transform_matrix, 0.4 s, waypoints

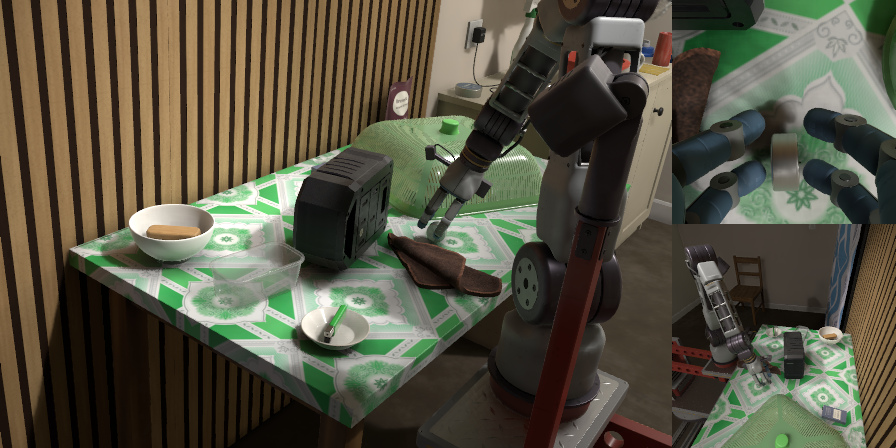R 650 -201 787, 36 9 -93, 24 -97 0, 23, tips 18 -19 147, 18 20 147, -18 20 147, -18 -20 147. Base. Camera 41 1013 1413, 51 -74 -43, -80 -60 8
matrix: 0.901 0.243 0.359 0.650 0.226 -0.970 0.091 -0.201 0.371 -0.001 -0.929 0.787; gripper: 0.023; thumb: 0.018 -0.019 0.147; index: 0.018 0.020 0.147; middle: -0.018 0.020 0.147; ring: -0.018 -0.020 0.147
base: 0.000 0.000 0.000

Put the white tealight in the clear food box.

matrix: 0.901 0.244 0.359 0.650 0.226 -0.970 0.091 -0.201 0.371 0.000 -0.929 0.787; gripper: 0.007; thumb: 0.018 -0.011 0.147; index: 0.018 0.011 0.147; middle: -0.018 0.012 0.147; ring: -0.018 -0.011 0.147
